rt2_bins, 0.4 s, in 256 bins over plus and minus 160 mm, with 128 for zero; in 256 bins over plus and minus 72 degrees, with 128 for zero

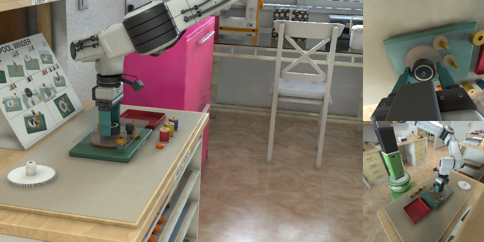R 749 2 75, 0 0 -100, 0 -100 0, 65. Base. Camera 281 1294 554, 19 -93 -32, -98 -21 3

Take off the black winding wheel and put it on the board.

0 128 128 128 128 128 128 133 128 128 128
